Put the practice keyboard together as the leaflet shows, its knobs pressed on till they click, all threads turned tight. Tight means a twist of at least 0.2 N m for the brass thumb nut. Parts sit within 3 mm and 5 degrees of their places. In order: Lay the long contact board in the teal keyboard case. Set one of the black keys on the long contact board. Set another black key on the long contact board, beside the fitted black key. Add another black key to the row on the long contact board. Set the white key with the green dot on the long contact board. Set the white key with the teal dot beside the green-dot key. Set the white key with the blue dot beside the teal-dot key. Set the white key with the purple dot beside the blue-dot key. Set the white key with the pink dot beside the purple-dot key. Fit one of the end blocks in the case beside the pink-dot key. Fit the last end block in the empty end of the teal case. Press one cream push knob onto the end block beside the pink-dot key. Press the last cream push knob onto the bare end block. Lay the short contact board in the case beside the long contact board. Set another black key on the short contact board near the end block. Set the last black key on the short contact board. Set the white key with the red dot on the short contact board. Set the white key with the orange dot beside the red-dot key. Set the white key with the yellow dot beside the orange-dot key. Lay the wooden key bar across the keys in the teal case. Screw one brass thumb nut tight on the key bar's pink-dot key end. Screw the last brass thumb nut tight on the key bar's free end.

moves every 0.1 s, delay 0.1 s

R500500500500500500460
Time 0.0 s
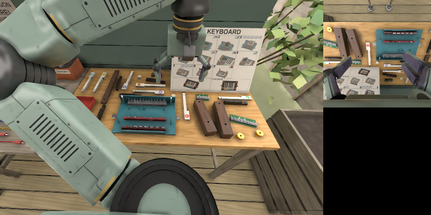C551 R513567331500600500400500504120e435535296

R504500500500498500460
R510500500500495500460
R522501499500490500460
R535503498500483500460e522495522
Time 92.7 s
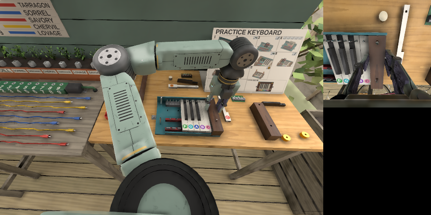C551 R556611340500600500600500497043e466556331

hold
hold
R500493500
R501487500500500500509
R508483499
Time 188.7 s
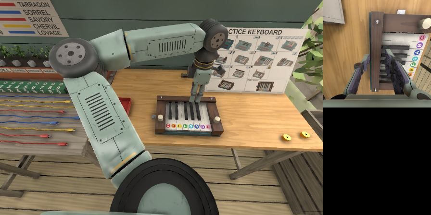C551 R536603350500600500501500400040e451547319

R546497479500472500500e534500521
R555501475500468500500e544502524
R559500472500465500500e550497521
R560500471500464500500e554503521
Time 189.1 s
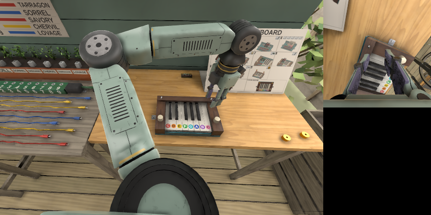C551 R556602341499600500540500409040e464546326

R560500472500463499500e556500516
R560501472500463499500e558500512
R559500473501464499500e559502508
R560500472501464499500e561498502
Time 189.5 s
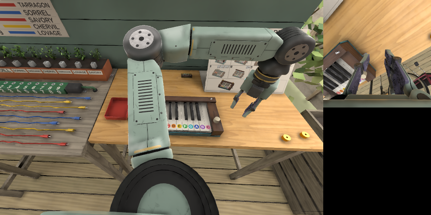C551 R581602329499600500581500442040e488546333

R560501473500464499500e561501498
R560501472500463499500e562505495
R559503473500464499500e561503490
R556511474501466499500e556502486
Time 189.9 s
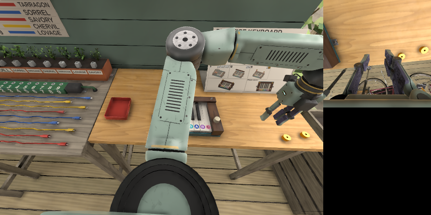C551 R606602317499600500600501491040e514547333

R548519478501471499500
R535520484500479499500
R522516492500486499500
R509509498
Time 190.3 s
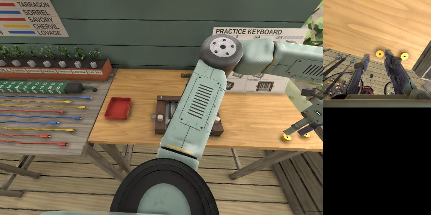C551 R624608309499600500596501527040e535548327

hold
hold
hold
R500504500
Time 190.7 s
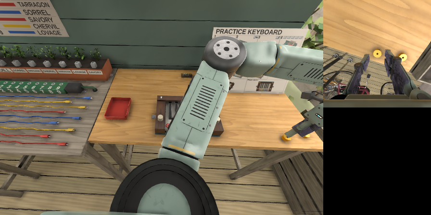C551 R626610308500600500595500530040e537549327

R501510500
R501516500
R500518500
R500517500
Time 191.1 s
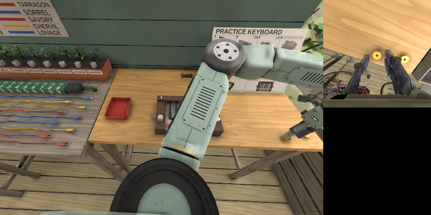C551 R626615308500600500595500530040e538551327

R500513500
R500508500500499500500
R500504500
hold
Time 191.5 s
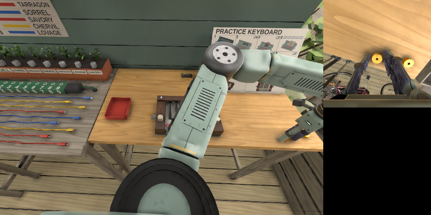C551 R626619308500600500595500531040e538553328

hold
R500500500500500500460
hold
hold
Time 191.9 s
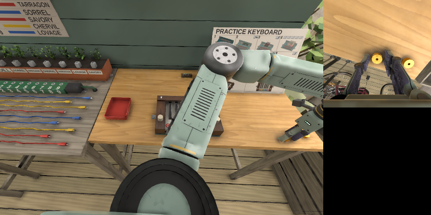C551 R626620308500600500595500531037e538553328

hold
hold
hold
hold
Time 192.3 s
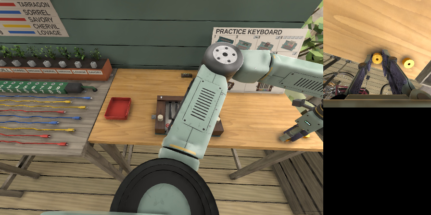C551 R626620308500600500595500531025e538553328

hold
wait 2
R499493500
R497485502
R489472507500497500500
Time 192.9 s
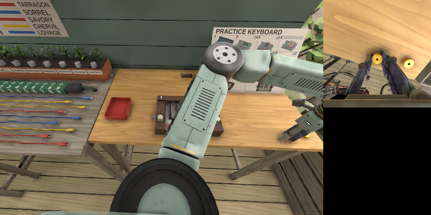C551 R626619308500600500595500531025e538553328

R479464513500494500500
R465462521500490500500e463485509
R454469527499487501500e454496514
R448481531499485501500e448500514
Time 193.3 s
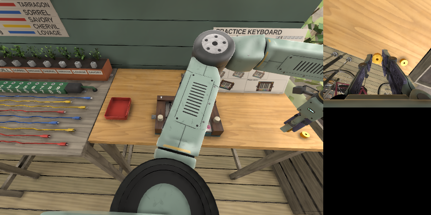C551 R617605314500600501592499539025e528546330

R445491533500484501500e444498510
R444498534500484501500e442498506
R444500534500484501500
R444501534499484501500
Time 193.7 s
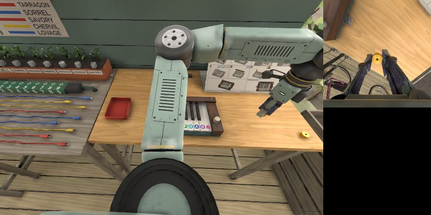C551 R595600327501600501581499558025e505546334

R446500532500484500500
R446500533500484500500
R447500532500485501500e452502490
R455500527500487501500e463504491
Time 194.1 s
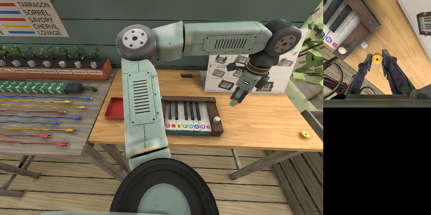C551 R572600341501600500566499575025e481545332

R466501520500490501500
R480503512500494501500
R490505506
R498504502
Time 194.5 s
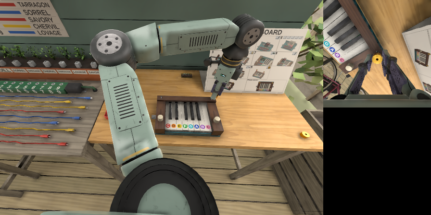C551 R557601350500600500554500584025e469547329

R500502500500500500500
hold
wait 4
R500501500
R500503501
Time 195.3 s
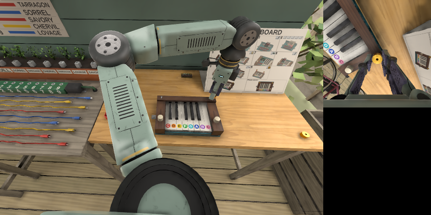C551 R556602350500600500553500585025e468547329

R500505501500495500500
R500504500500487500500
R500502499500481500500
R500501499500480500500
